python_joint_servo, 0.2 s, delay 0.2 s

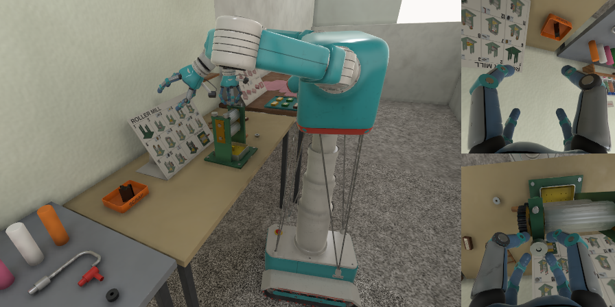R joints 90 43 -81 103 -85 81 -128, 430 -108 250, 1 0 -100, 90 43 1, 40, tips 0 -27 123, 26 0 123, 0 26 123, -26 0 123. L joints 97 67 -85 121 -128 75 -135, 546 237 382, 77 10 -63, -53 66 -54, 96, tips 0 55 123, 55 0 123, 0 -55 123, -55 0 123. Torso joints 490. Base. Camera 152 1015 619, 22 -84 -49, -97 -22 -6
right.servo_j([1.578, 0.755, -1.421, 1.802, -1.486, 1.418, -2.228])
right.gripper.move(0.040)
right.move_thumb(0.000, -0.027, 0.123)
right.move_index(0.026, 0.000, 0.123)
right.move_middle(0.000, 0.026, 0.123)
right.move_ring(-0.026, 0.000, 0.123)
left.servo_j([1.695, 1.174, -1.488, 2.117, -2.237, 1.311, -2.348])
left.gripper.move(0.096)
left.move_thumb(0.000, 0.055, 0.123)
left.move_index(0.055, 0.000, 0.123)
left.move_middle(0.000, -0.055, 0.123)
left.move_ring(-0.055, 0.000, 0.123)
torso.move(0.490)
base.move(0.000, 0.000, 0.000)

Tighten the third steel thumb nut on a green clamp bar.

right.servo_j([1.570, 0.749, -1.412, 1.797, -1.492, 1.428, -2.825])
right.gripper.move(0.026)
right.move_thumb(0.000, -0.020, 0.123)
right.move_index(0.020, 0.000, 0.123)
right.move_middle(0.000, 0.019, 0.123)
right.move_ring(-0.019, 0.000, 0.123)
left.servo_j([1.693, 1.174, -1.489, 2.118, -2.240, 1.310, -2.347])
left.gripper.move(0.097)
left.move_ring(-0.056, 0.000, 0.123)
torso.move(0.491)
